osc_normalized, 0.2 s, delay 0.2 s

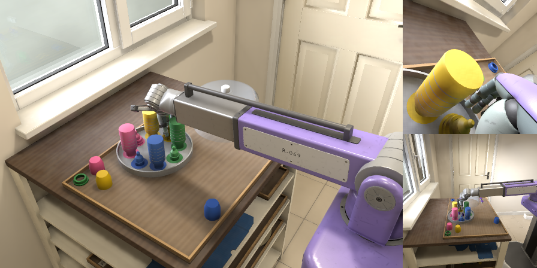R 774 -139 60, -2 -4 -100, 48 -88 3, 47, tips 15 16 122, 21 79 123, 4 79 123, -13 78 119, -28 80 107. Base. Camera 37 669 856, 47 -64 -61, -82 -57 -3

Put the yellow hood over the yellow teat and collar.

[0.010, 0.081, 0.236, 0.001, 0.000, 0.028, -0.20, -0.001, -0.033, 0.000, 0.000, 0.040, 0.000, 0.000, 0.038, 0.000, 0.000, 0.036, 0.000, 0.000, 0.037, -0.004, 0.000, 0.000, 0.000]
